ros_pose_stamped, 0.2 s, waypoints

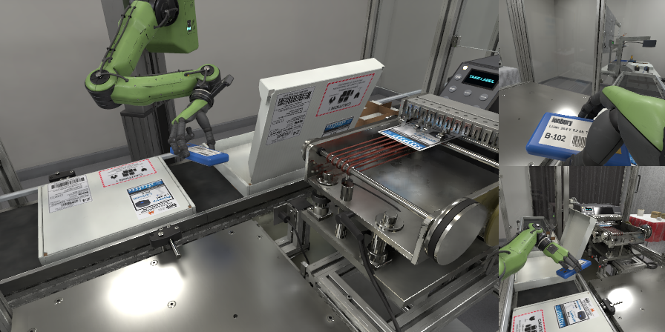R 376 -555 163, 39 -46 -80, -53 -82 21, 65, tips 15 6 125, 23 85 125, 6 87 125, -10 43 56. Camera 713 -1231 547, -25 83 -50, 96 28 -3
pose: {position: {x: 0.3756, y: -0.5549, z: 0.1631}, orientation: {x: 0.918, y: -0.238, z: 0.259, w: 0.184}}
gripper: {position: 0.0645}
thumb: {thumb_x: 0.0147, thumb_y: 0.0063, thumb_z: 0.1248}
index: {index_x: 0.0230, index_y: 0.0847, index_z: 0.1254}
middle: {middle_x: 0.0058, middle_y: 0.0870, middle_z: 0.1249}
ring: {ring_x: -0.0102, ring_y: 0.0426, ring_z: 0.0558}

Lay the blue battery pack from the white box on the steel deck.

pose: {position: {x: 0.3954, y: -0.5912, z: 0.1972}, orientation: {x: 0.904, y: -0.268, z: 0.263, w: 0.204}}
gripper: {position: 0.0499}
thumb: {thumb_x: 0.0167, thumb_y: 0.0443, thumb_z: 0.1178}
index: {index_x: 0.0220, index_y: 0.0658, index_z: 0.1234}
middle: {middle_x: 0.0056, middle_y: 0.0682, middle_z: 0.1211}
ring: {ring_x: -0.0102, ring_y: 0.0436, ring_z: 0.0558}
